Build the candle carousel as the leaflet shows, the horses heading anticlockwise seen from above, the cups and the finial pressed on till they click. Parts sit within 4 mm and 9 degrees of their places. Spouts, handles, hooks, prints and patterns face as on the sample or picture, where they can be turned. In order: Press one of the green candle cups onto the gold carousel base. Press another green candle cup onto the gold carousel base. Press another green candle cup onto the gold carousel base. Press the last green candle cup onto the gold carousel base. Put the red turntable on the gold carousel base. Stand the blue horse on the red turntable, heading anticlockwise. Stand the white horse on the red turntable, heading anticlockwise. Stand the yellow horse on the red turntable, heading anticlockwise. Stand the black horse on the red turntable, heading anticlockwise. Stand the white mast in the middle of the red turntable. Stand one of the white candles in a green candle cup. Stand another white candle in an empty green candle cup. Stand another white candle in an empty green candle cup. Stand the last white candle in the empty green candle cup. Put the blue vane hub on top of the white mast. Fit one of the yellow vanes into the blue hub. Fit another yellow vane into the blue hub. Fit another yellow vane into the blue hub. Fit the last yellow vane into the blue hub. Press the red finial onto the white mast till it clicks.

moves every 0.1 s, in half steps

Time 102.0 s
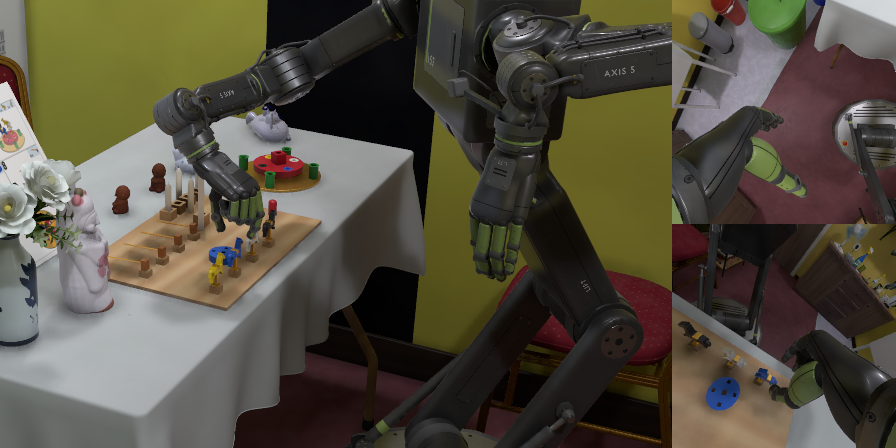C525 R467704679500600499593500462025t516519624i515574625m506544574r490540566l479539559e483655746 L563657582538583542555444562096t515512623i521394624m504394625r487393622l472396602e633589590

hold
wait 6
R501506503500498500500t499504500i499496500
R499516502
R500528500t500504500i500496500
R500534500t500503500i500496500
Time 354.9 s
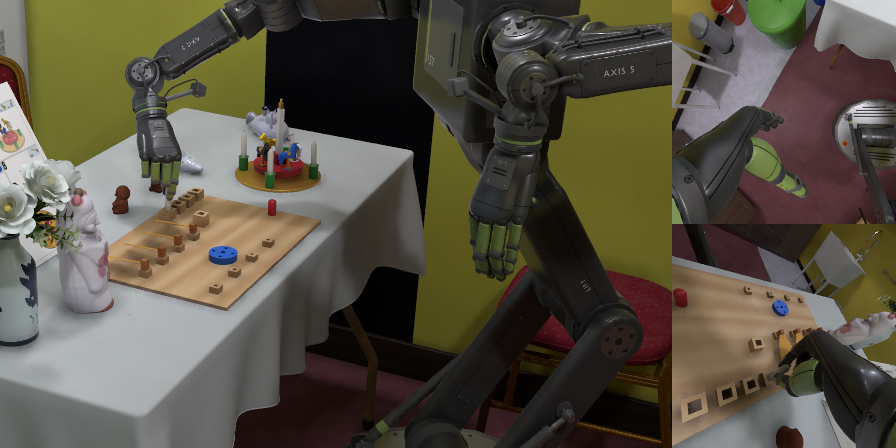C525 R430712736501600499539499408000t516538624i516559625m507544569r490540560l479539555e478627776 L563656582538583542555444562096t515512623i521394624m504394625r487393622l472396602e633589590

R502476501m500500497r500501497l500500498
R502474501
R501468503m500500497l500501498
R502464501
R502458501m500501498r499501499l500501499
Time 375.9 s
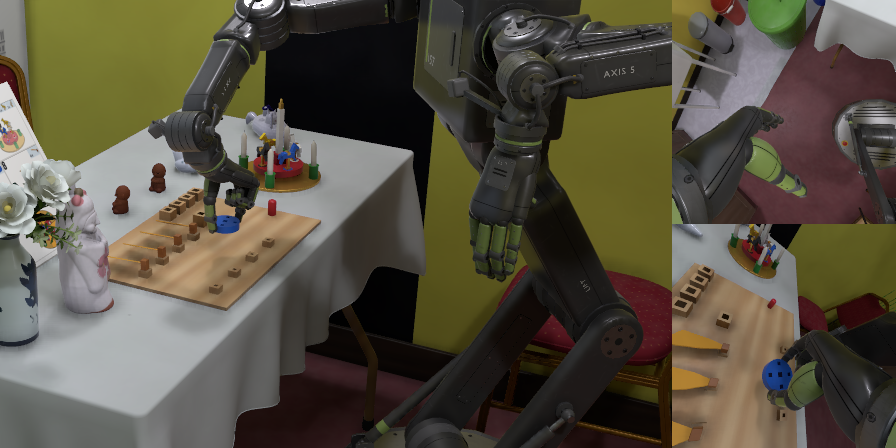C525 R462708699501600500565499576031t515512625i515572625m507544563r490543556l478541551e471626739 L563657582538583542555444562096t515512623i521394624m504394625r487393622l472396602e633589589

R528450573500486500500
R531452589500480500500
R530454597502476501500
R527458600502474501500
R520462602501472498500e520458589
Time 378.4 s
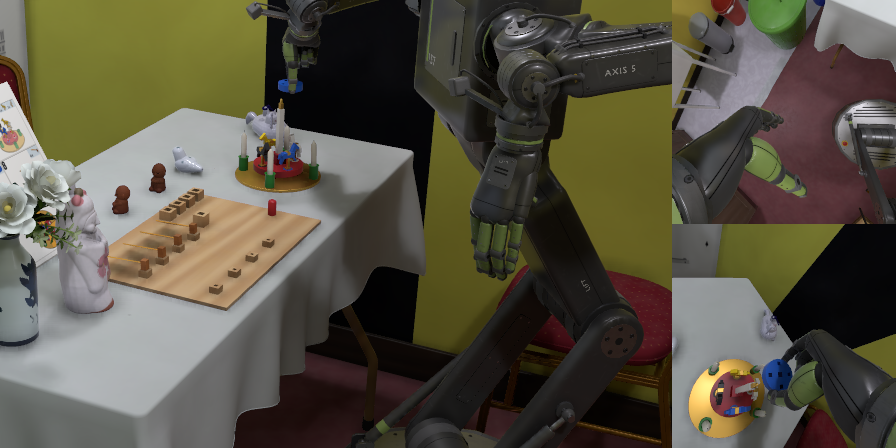C525 R484678810499600500490500600031t515512625i515572625m507544563r490543556l478541551e551618825 L563656582538583542555444562096t515512623i521394624m504394625r487393622l472396602e633589589

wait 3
R495498496
hold
R497500497
hold
hold
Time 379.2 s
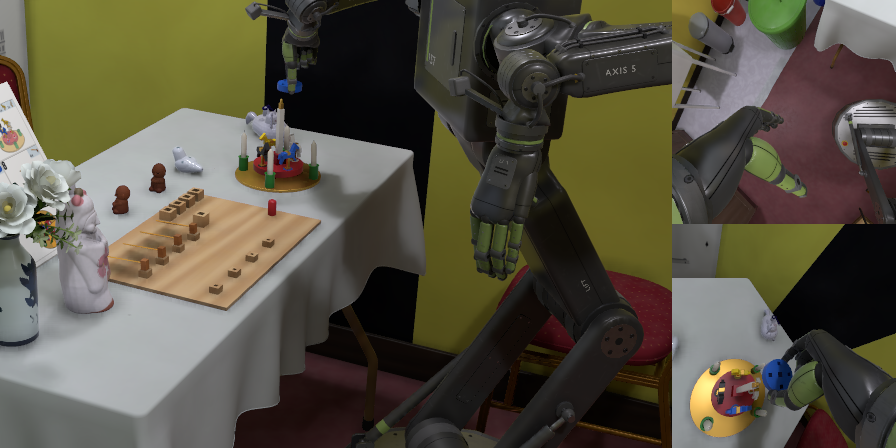C525 R484678810499600500491500600031t515512625i515572625m507544563r490543556l478541551e550618825 L563656582538583542555444562096t515512623i521394624m504394625r487393622l472396602e633589589

R497500497
R489504488
R484508480
R479510474
R481510475502498501500
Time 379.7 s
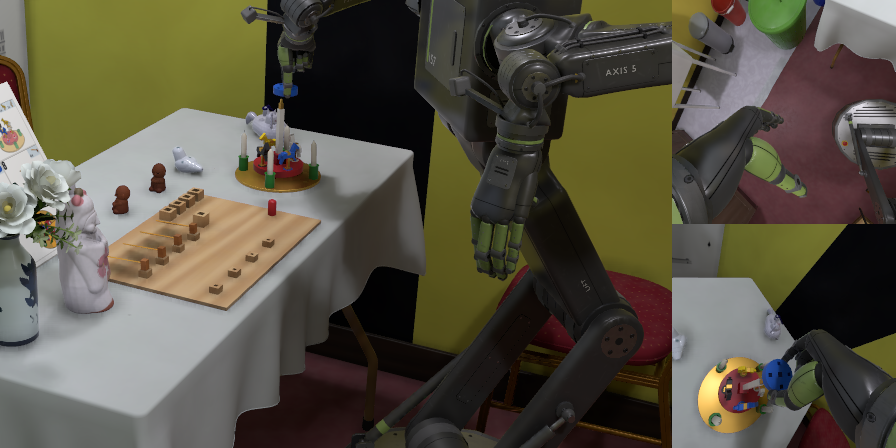C525 R481679806499600500491500600031t515512625i515572625m507544563r490543556l478541551e544617825 L563656582538583542555444562096t515512623i521394624m504394625r487393622l472396602e633589590

R489506483
R496502494500500500500
hold
hold
R498498499
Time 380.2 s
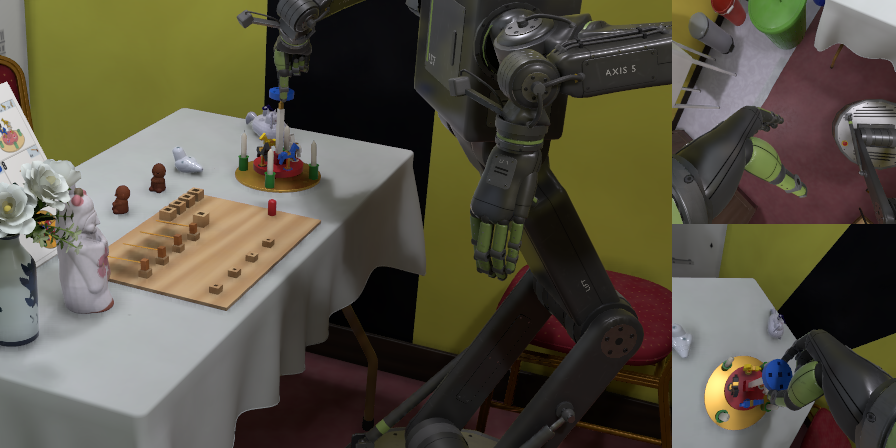C525 R480680804499600501490499600031t515512625i515572625m507544563r490543556l478541551e541616825 L563656582538583542555444562096t515512623i521394624m504394625r487393622l472396602e633589589

hold
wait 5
R498500499
R498504499
R500506500501500498500
R500508500
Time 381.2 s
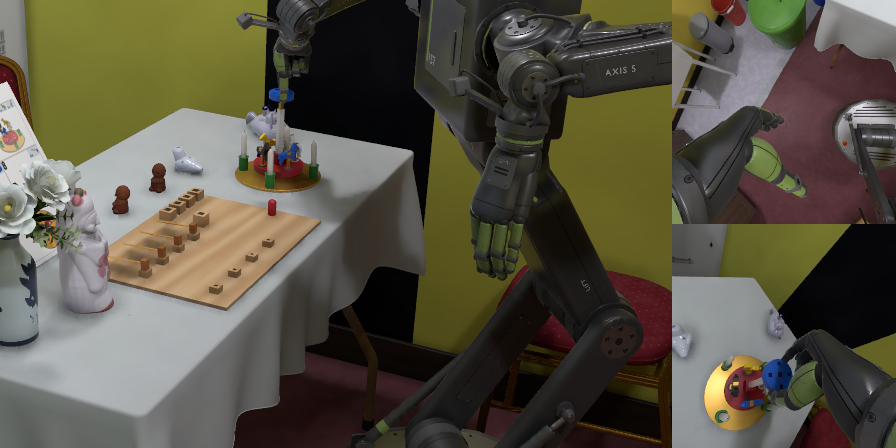C525 R480681804499600501490499600031t515512625i515572625m507544563r490543556l478541551e541616825 L563656582538583542555444562096t515512623i521394624m504394625r487393622l472396602e633589589

R498510499
R498510499
R498508499
R498508499
R498510499
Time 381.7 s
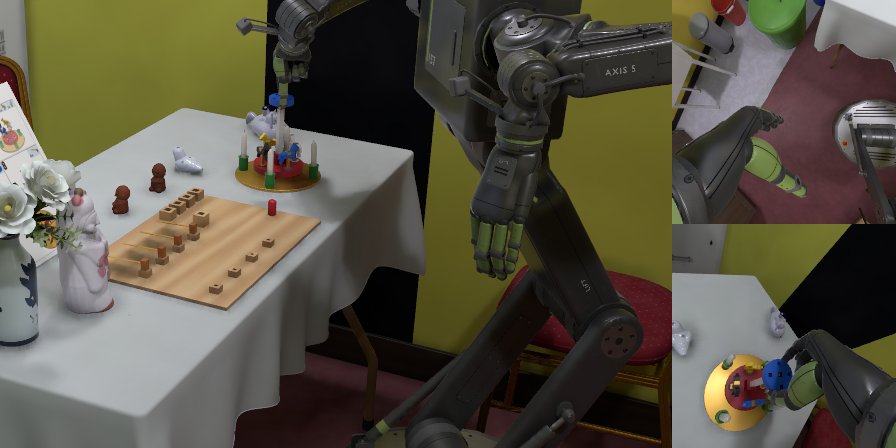C525 R480684804499600501490499600031t515512625i515572625m507544563r490543556l478541551e540615825 L563656582538583542555444562096t515512623i521394624m504394625r487393622l472396602e633589589

R498510499
R498510499
R498510499
R496508499
R496508499
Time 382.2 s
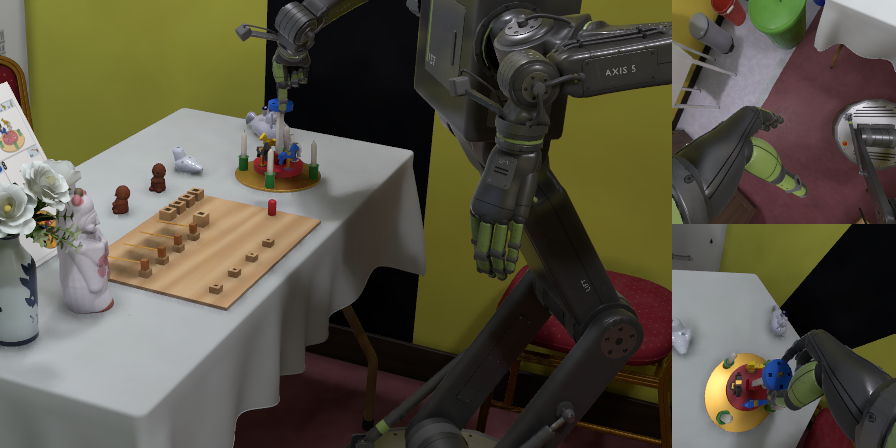C525 R480687804499600501490499600031t515512625i515572625m507544563r490543556l478541551e538615824 L563656582538583542555444562096t515512623i521394624m504394625r487393622l472396602e633589589

R498508499
R498500499
hold
hold
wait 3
Rt502526495i503475493
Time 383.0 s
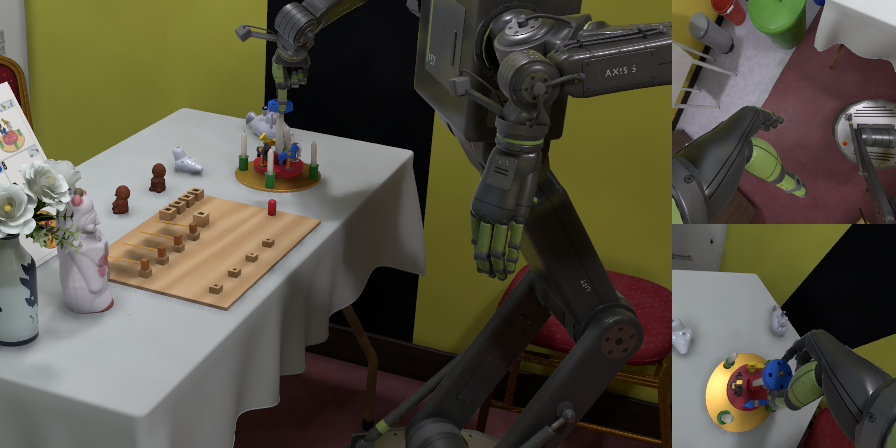C525 R479687804499600501490499600031t515512625i515572625m507544563r490543556l478541551e538615824 L563656582538583542555444562096t515512623i521394624m504394625r487393622l472396602e633589589

Rt501513499i501488498
Rt500499500i501500500
R500498500t500498500i501502500
Rt500496500i500504500
R498500499t500490500i500515500m500499503r500499502l500499501
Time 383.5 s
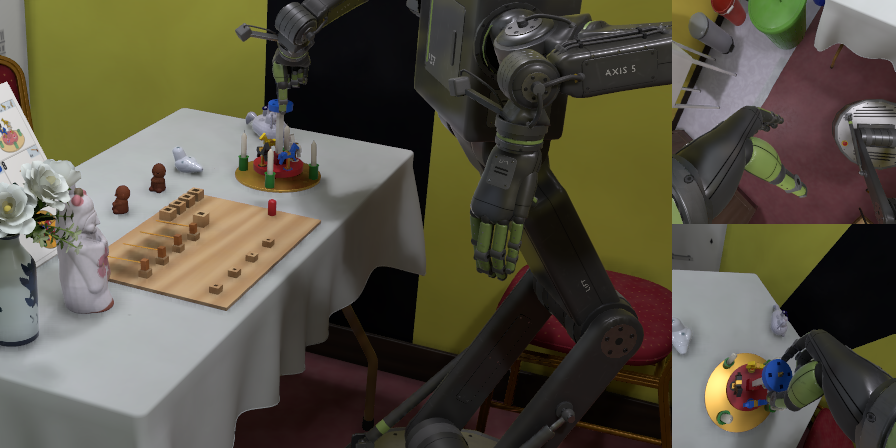C525 R480687804499600501490499600038t515508625i515576626m507544563r490543556l478541551e538615824 L563656582538583542555444562096t515512623i521394624m504394625r487393622l472396602e633589589

Rt500489500i500516500m500500506r500499504l500499503
Rt500497500i500510500m500500506r500497505l501497504
Rt500502500m500500506r500499506l501499505
Rt500504500m500499505
Rr500500504l500500502
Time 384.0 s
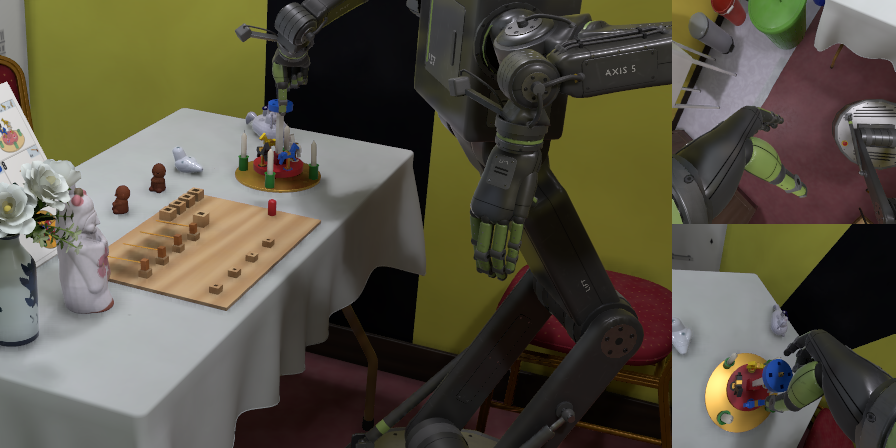C525 R480687804499600501490499600048t515503625i515590626m507543573r490541564l479539557e538615824 L563656582538583542555444562096t515512623i521394624m504394625r487393622l472396602e633589589

Rm500500502l500500502
hold
Rr500500501l500500502
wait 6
R498498499
R498494499
R498488499
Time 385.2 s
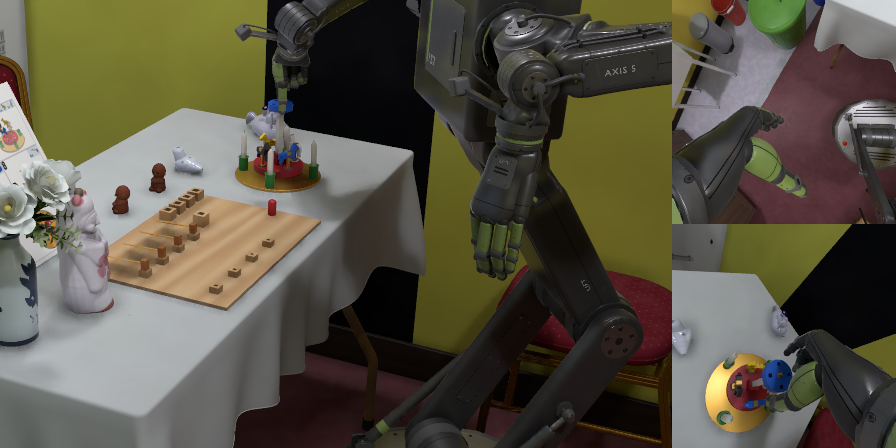C525 R479686804499600501490499600048t515504625i515590626m507543574r490540566l478539560e538615824 L563656582538583542555444562096t515512623i521394624m504394625r487393622l472396602e633589589

R500480500
R500468500
R496468492
R492478480
R484486465
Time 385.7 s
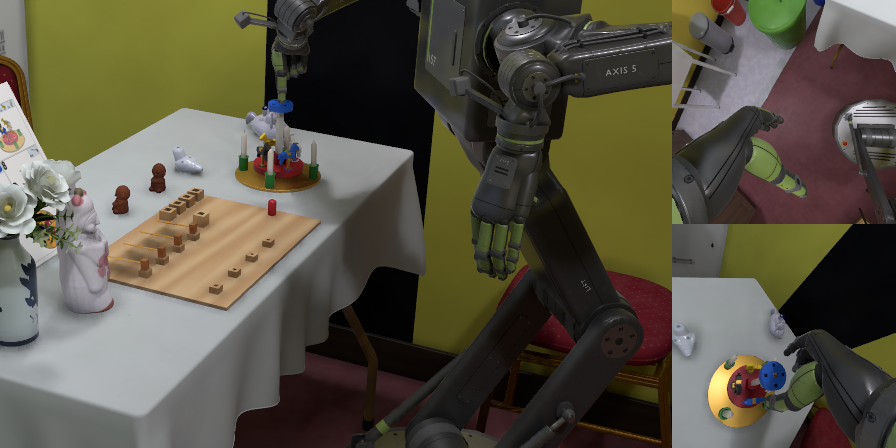C525 R479680802499600501490499600048t515504625i515590626m507543574r490540566l478539560e538615824 L563656582538583542555444562096t515512623i521394624m504394625r487393622l472396602e633589589

R477494450
R468498432
R462504419500502500500
R459508410500506500500
R456512407500510500500
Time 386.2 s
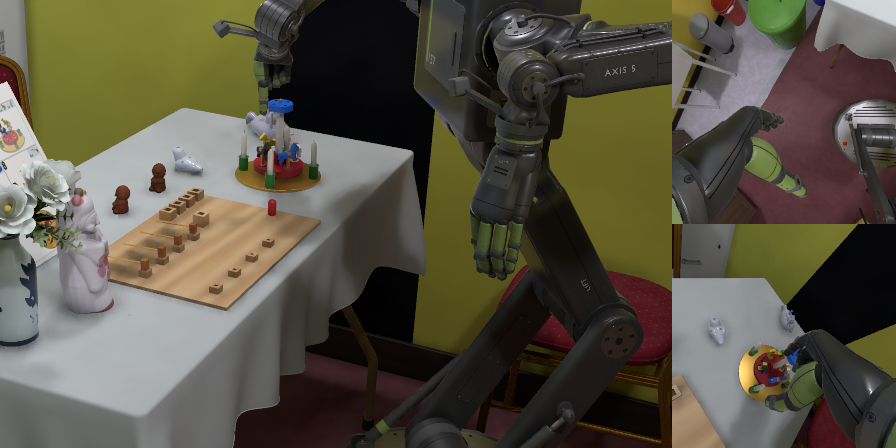C525 R470681781499600502493498600048t515504625i515590626m507543574r490540566l478539560e515611817 L563656582538583541555444562096t515512623i521394624m504394625r487393622l472396602e633589589

R454516406500514500500e385486429
R451520407498516499500e394490422
R450522411498516499500
R452526412498518499500
R456530413498518499500
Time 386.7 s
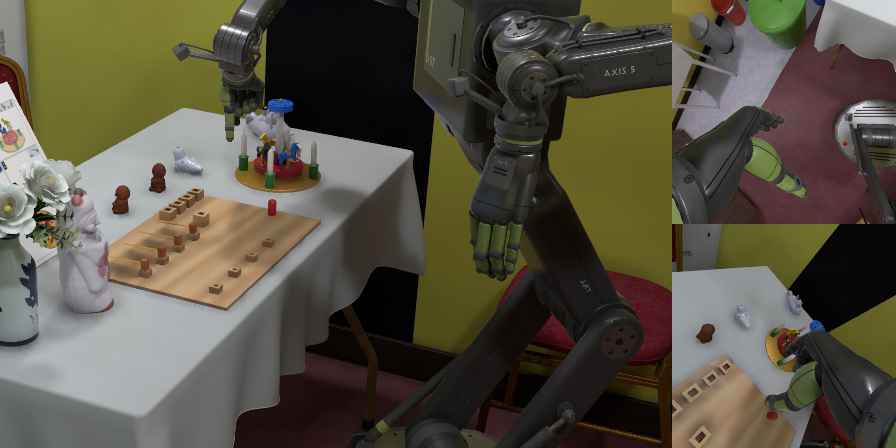C525 R457687757500600501509499600048t515504625i515590626m507543574r490540566l478539560e487611795 L563656582538583541555444562096t515512623i521394624m504394625r487393622l472396602e633589590

R458534414500516500500
R460534412499516502500e444512403
R463534409497516501500e453510397
R465530410497516501500e462518400 Le500494500
R470532409497518501500
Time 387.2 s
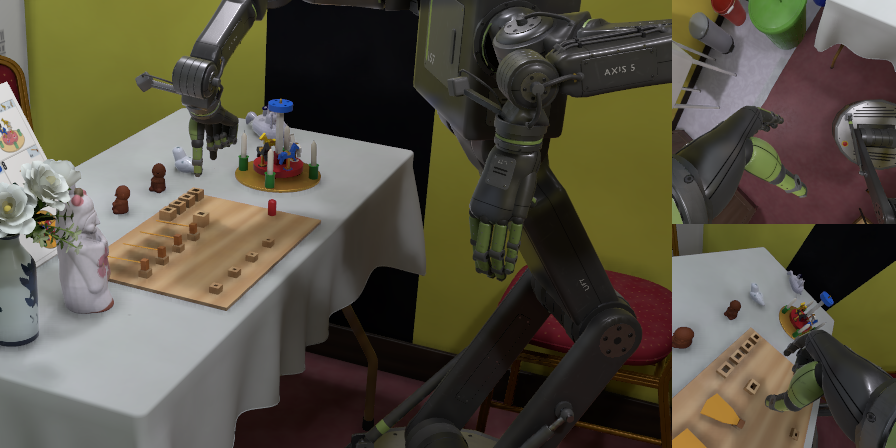C525 R447697732500600501525499597048t515504625i515590626m507543574r490540566l478539560e473615769 L563657582538583542555444562096t515512623i521394624m504394625r487393622l472396602e633588589

R474536409500516500500
R475530407499516502500
R479534413497512501500
R480534421497508501500
R484534435
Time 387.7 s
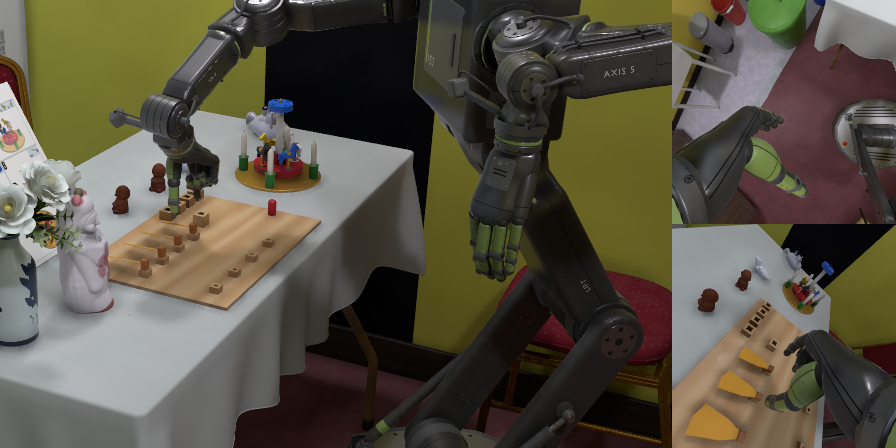C525 R442707708501600500536500593048t515504625i515590626m507543574r490540566l478539560e471626741 L563657582538583542555444562096t515512623i521394624m504394625r487393622l472396602e633589590

R490534450500502500500
R494528468
R497522484
R499512497
R499504502
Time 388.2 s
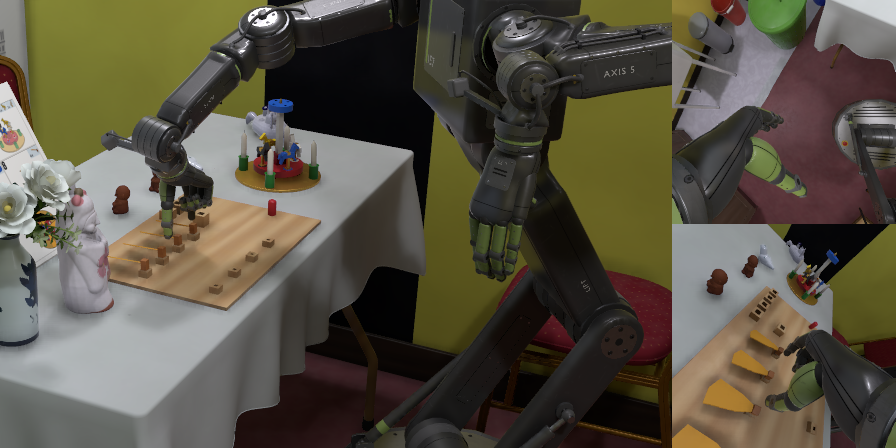C525 R440713701501600501536499593048t515504625i515590626m507543574r490540566l478539560e475633729 L563657582538583542555444562096t515512623i521394624m504394625r487393622l472396602e633589590

R501500503499500502500
hold
R501498503
hold
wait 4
R499508504498500499500t500503500i500497500
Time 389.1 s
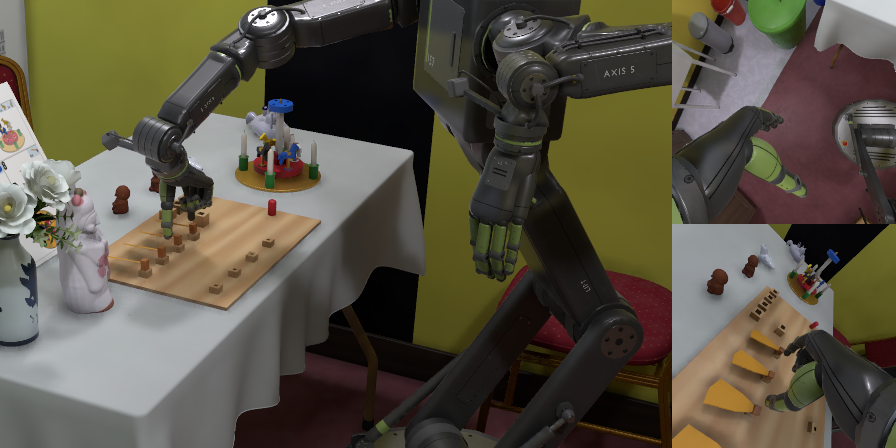C525 R440713701500600500536500593048t515504625i515590626m507543574r490540566l478539560e475633729 L563657582538583542555444562096t515512623i521394624m504394625r487393622l472396602e633589590

R498520506
R498526506t500503500
R499526502t500503500i500497500
R501520503t500503500
R501510503t500503500i500497500
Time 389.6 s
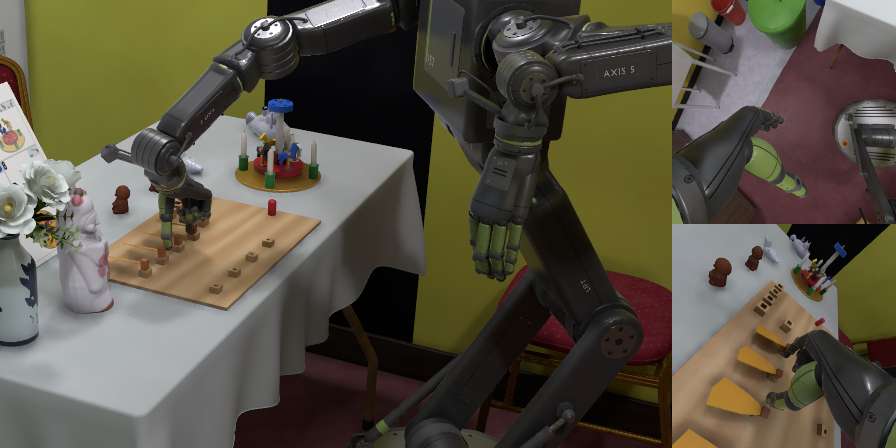C525 R440719702501600500536500593042t515508625i515585626m507543574r490540566l478539560e477637726 L563657582538583542555444562096t515512623i521394624m504394625r487393622l472396602e633589590

R501502503t500503500i500497500
Rt500503500i500497500
Rt500503500i500497500
Rt500503500i500496500
Rt500503500i500495500
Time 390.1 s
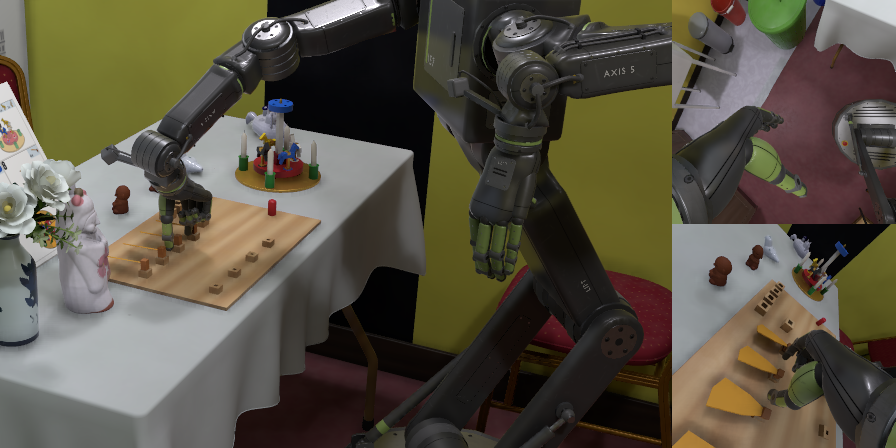C525 R440720702501600500536500593034t515513625i515580626m507543574r490540566l478539560e477637726 L563657582538583542555444562096t515512623i521394624m504394625r487393622l472396602e633589590

Rt500503500i500495500
Rt500504500i500494500
Rt501504500i500494500
Rt501504500i500493500
Rt500505500i500493500
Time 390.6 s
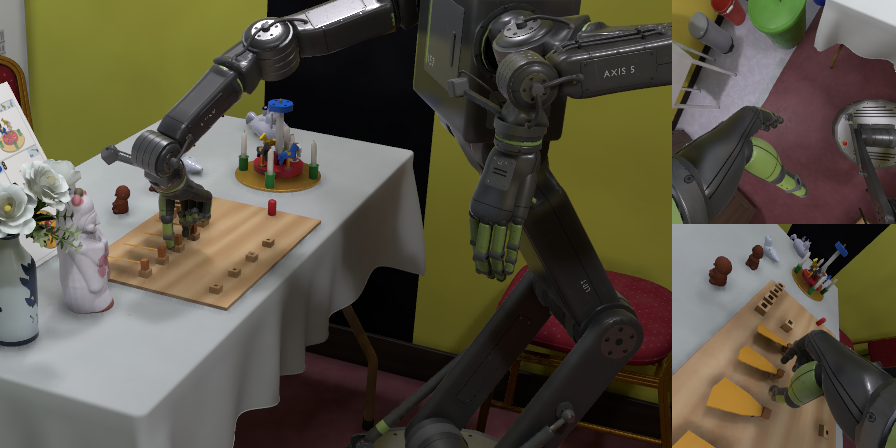C525 R440720702501600500536500593025t515517625i515572626m507543574r490540566l478539560e477637726 L563657582538583542555444562096t515512623i521394624m504394625r487393622l472396602e633589590

Rt500505500i500493500
Rt500505500i500493500
Rt500505500i500493500
Rt500505500i501493500
Rt500506500i501492500
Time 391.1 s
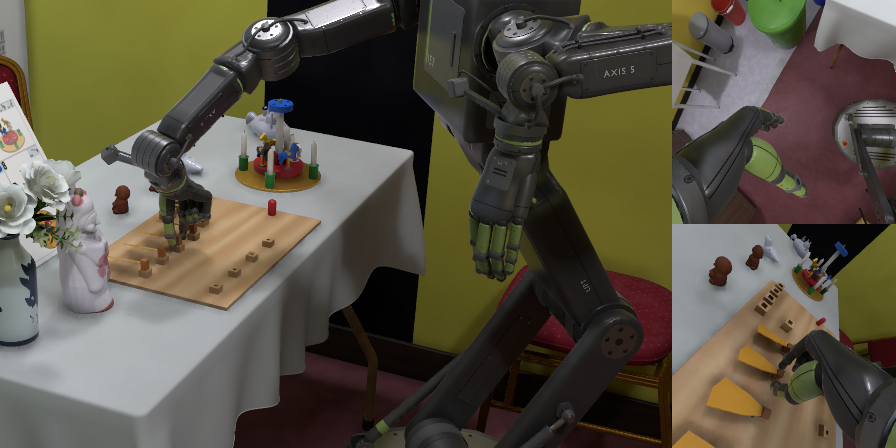C525 R440720702501600500536500593011t515526625i516560626m507543574r490540566l478539560e477637726 L563657582538583542555444562096t515512623i521394624m504394625r487393622l472396602e633589590

Rt500506500i501493500
Rt500506500i501493499
Rt499506500i500496499
Rt499502500i500495499
Rt500506498i501491497r500500499l501500499
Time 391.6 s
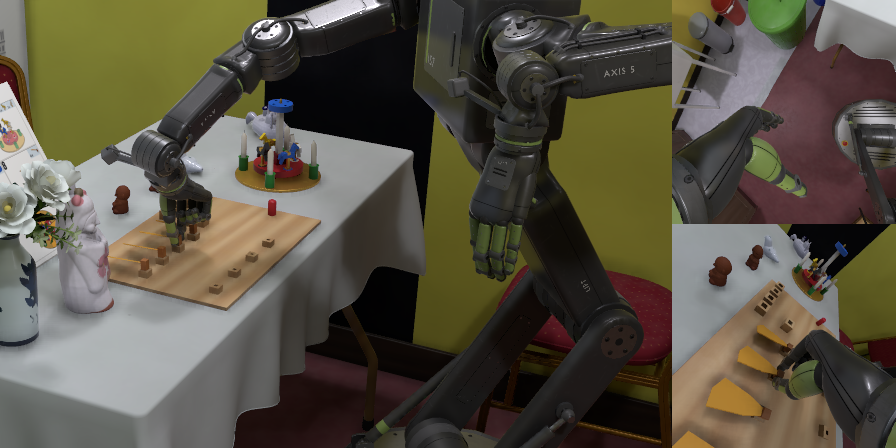C525 R440720702501600500536500593003t515531625i516555626m507543574r490540566l478539560e477637726 L563657582538583542555444562096t515512623i521394624m504394625r487393622l472396602e633589590

Rt501511496i502486495m500500497r500500497l501500497
Rt502514495i503485494
Ri502487495m500500497r500500497l501500497
R500496500i502489496m500500497r500500497
R500492500m500500497r500500497l501500498
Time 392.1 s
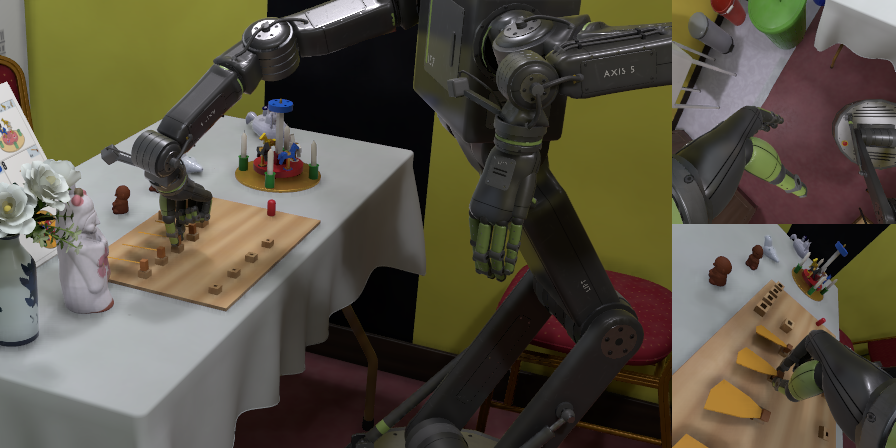C525 R440720702501600500536500593002t515531624i516552626m507544570r490540562l479539556e477637726 L563657582538583542555444562096t515512623i521394624m504394625r487393622l472396602e633589590

R501486503m500500497r500500497l500500498
R501480503
R501474503i502486495m500500497r500501497l500501498
R501468503
R501462503m500500497l500501498
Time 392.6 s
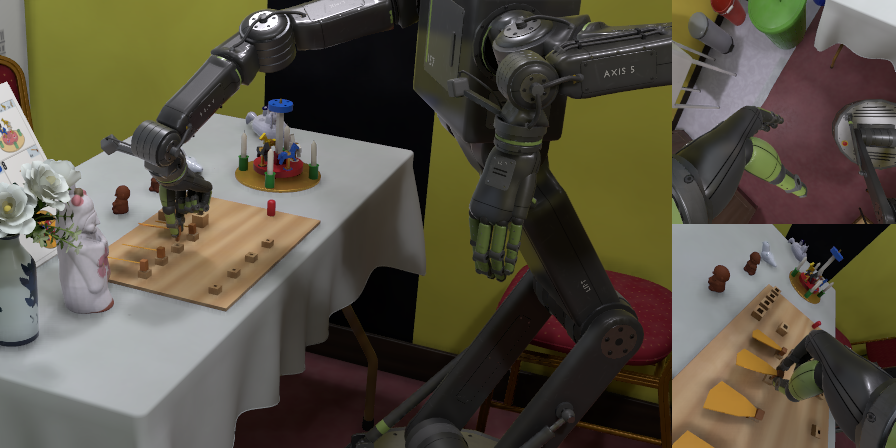C525 R440715702500600500536500593001t515532624i517552626m507544565r491541558l479540553e475634729 L563657582538583542555444562096t515512623i521394624m504394625r487393622l472396602e633589590

R499456508498502499500m500501498r499501498
R501452517499504497500
R504448533500508500500
R509448554500514500500m500501499r500502499l500501499
R511448567500522500500e489458575
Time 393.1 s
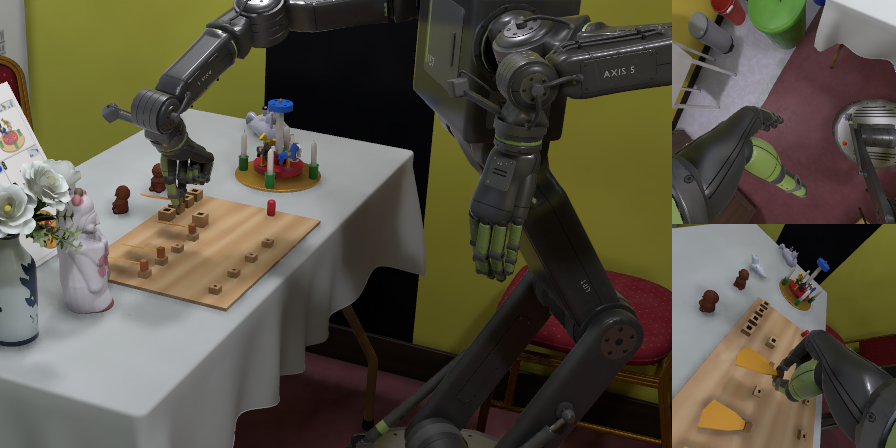C525 R440702708500600499542500591002t515532624i517552626m507545563r490542556l478541551e471625740 L563657582538583542555444562096t515512623i521394624m504394625r487393622l472396602e633589590

R514454570500530500500e493454570
R516460565498536499500e497466564
R519466557499536497500e503476560
R517468554501536498500e507470555
R520472553500538500500t503513496e509470556
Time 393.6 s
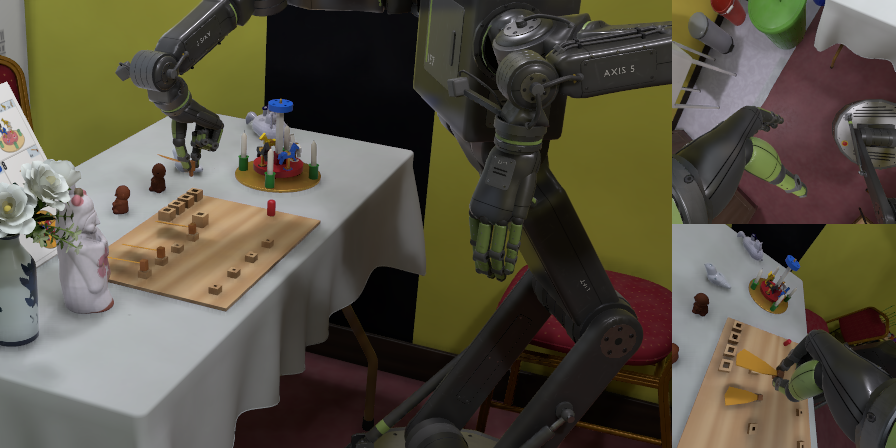C525 R444692725501600499568500574002t515532624i517552626m507545563r490543556l478541550e471615758 L563657582538583542555444562096t515512623i521394624m504394625r487393622l472396602e633588590

R522474554500538500500e513476561
R524474555500536500500
R524474553500536500500
R524474553498536499500
R527476551498538499500
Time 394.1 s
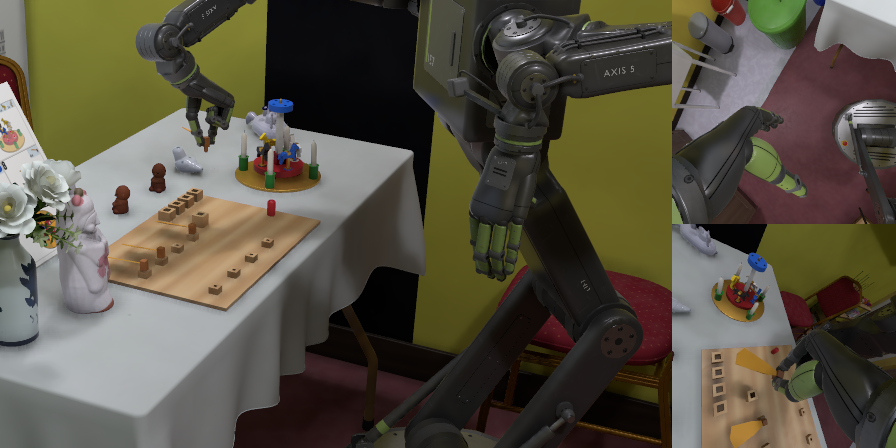C525 R450685739500600499589501546003t515531624i517552626m507545563r490543556l478541550e476610775 L563657582538583542555444562096t515512623i521394624m504394625r487393622l472396602e633588590

R529476552500538500500t503514496i501488495
R529476552500536500500
R529476552500536500500
R529478550500536500500
R529478550500536500500
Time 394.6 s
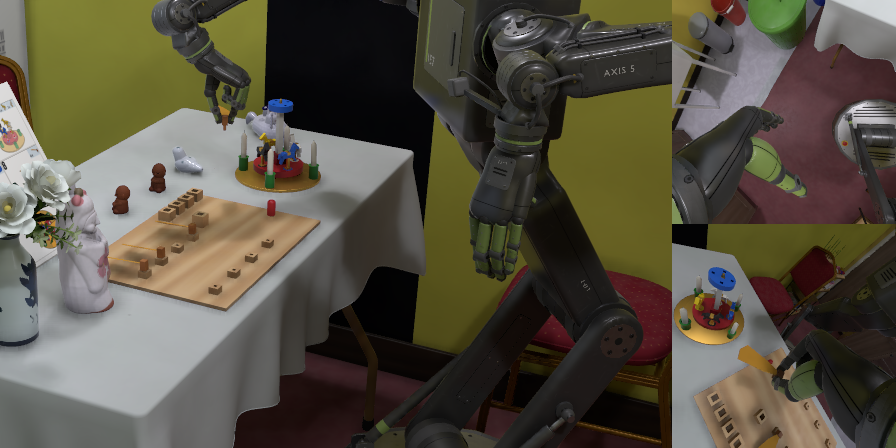C525 R457679753499600499599502513003t516532624i516553626m507545563r490543556l478541550e485608793 L563656582538583542555444562096t515512623i521394624m504394625r487393622l472396602e633589590

R531478551500536500500
R531480551500536500500
R529482550500538500500
R529482550501538498500
R531482551501536498500
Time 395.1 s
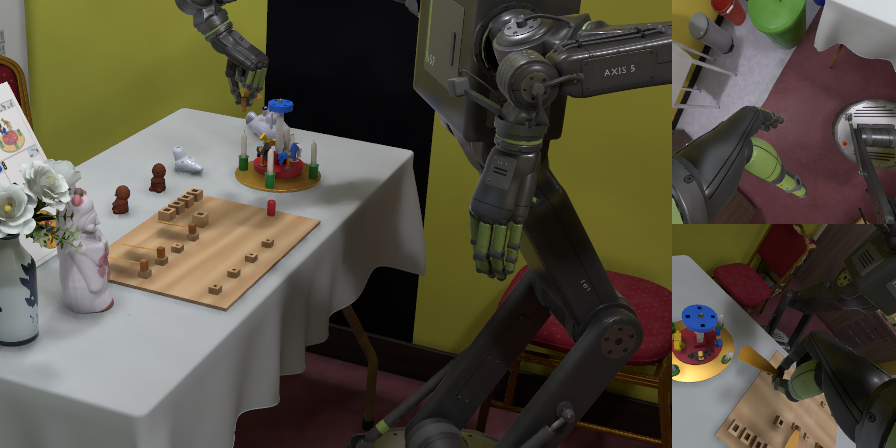C525 R465674766498600500598502478002t516532624i516553626m507545563r490543556l478541550e500608808 L563656582538583542555444562096t515512623i521394624m504394625r487393622l472396602e633589590

R531482551502536501500
R531484551502536501500
R531486551500536500500
R531488553500536500500
R528490554500536500500
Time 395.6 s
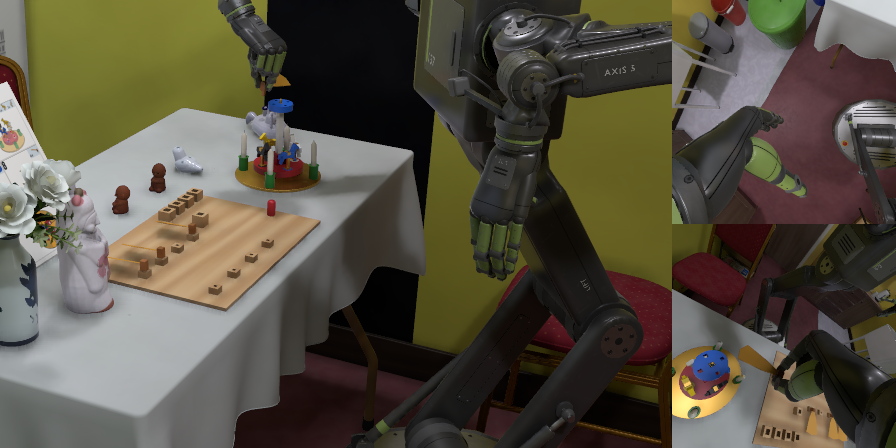C525 R472670779498600501586502450002t516532624i516553626m507545563r490543556l478541550e518610819 L563656582538583542555444562096t515512623i521394624m504394625r487393622l472396602e633588590

R528494554503536499500
R531498559503536499500
R531504563502534501500
R531514570500530500500
R527524564500522500500t501514496
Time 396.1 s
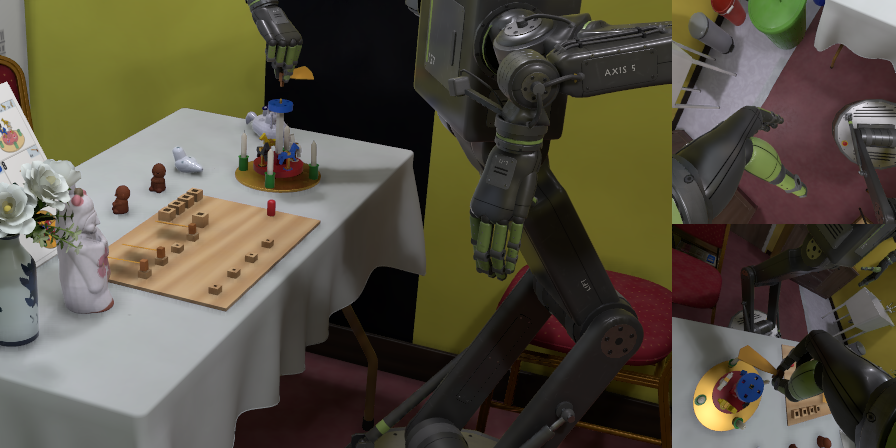C525 R480670795498600502565503424002t516532624i516553626m507545563r490543556l478541550e535614824 L563656582538583542555444562096t515512623i521394624m504394625r487393622l472396602e633588590

R517534548502514501500
R509536529
R504528514500502500500
R501518504
hold
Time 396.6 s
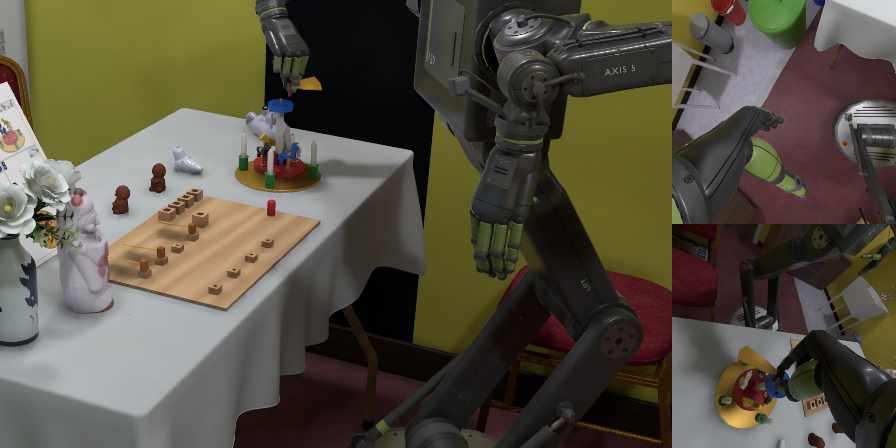C525 R484678805498600502558503419002t516532624i516553626m507545563r490543556l478541550e539614824 L563656582538583542555444562096t515512623i521394624m504394625r487393622l472396602e633588590

hold
hold
hold
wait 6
R496500499498498499500
R492502497496494499500
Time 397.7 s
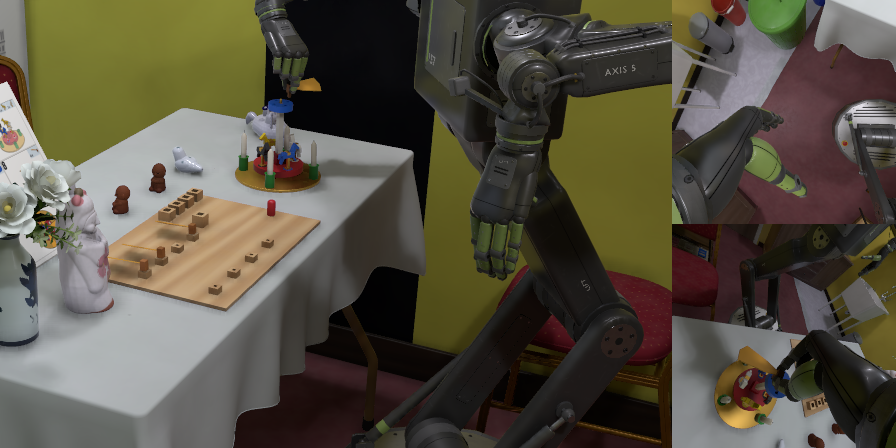C525 R484679805498600501559502419002t516532624i516553626m507545563r490543556l478541550e538614824 L563656582538583542555444562096t515512623i521394624m504394625r487393622l472396602e633588590

R495504496496494499500
R497506497
R498508499
R498508499
R499508497
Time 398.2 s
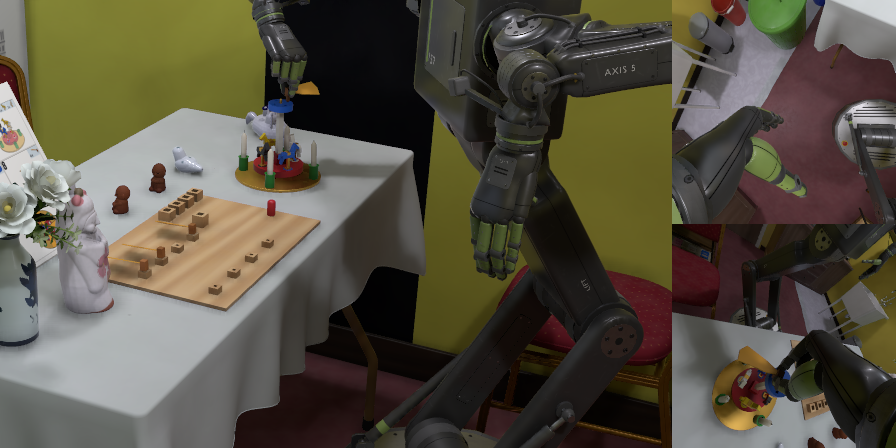C525 R483681805499600500561501420002t516532624i516553626m507545563r490543556l478541550e536614824 L563656582538583542555444562096t515512623i521394624m504394625r487393622l472396602e633588590

R499508497
hold
hold
hold
R500502500497502501500t502520493i504480491m500499501r500500501l500500501
R503504503497506503500t503529488i506470485
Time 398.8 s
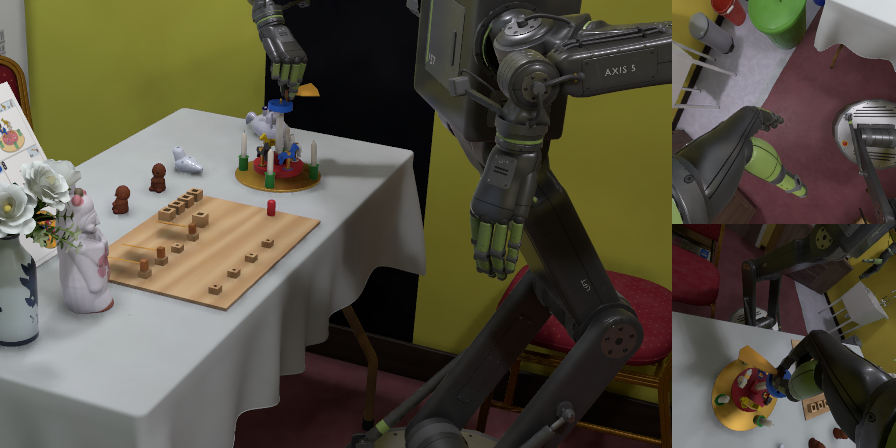C525 R483682805498600499560500420002t516532624i516553626m507545563r490543556l478541551e536614824 L563656582538583542555444562096t515512623i521394624m504394625r487393622l472396602e633588590

R506508506496508505500t503531487i506469484
R505508504496506505500
R504506501497502503500m500501499r500500499
R500504500i506469483
R498504499
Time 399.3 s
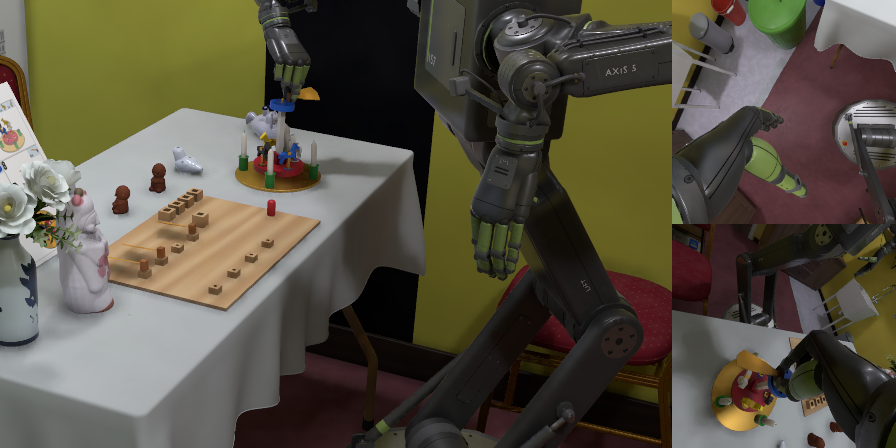C525 R485683806495600497557500418001t514533624i517552626m507545563r490543556l478541551e539614825 L563656582538583542555444562096t515512623i521394624m504394625r487393622l472396602e633588590

R498506499
Rt506531486l500500499
R498504499
hold
R497506501
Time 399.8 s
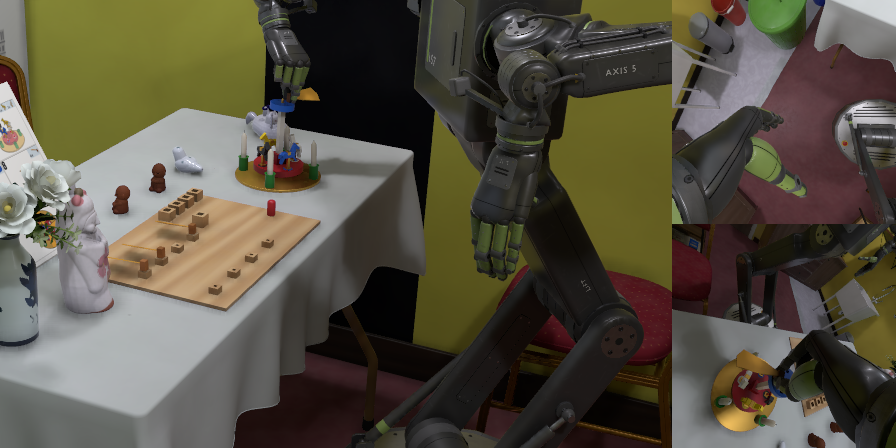C525 R484684805495600496557500418001t514533624i517552626m507545563r490543556l478541550e539614824 L563656582538583542555444562096t515512623i521394624m504394625r487393622l472396602e633588590

hold
R498506499
hold
R497506501
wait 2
R497502501t505524491i505475488
R497496501t502510497i502490496
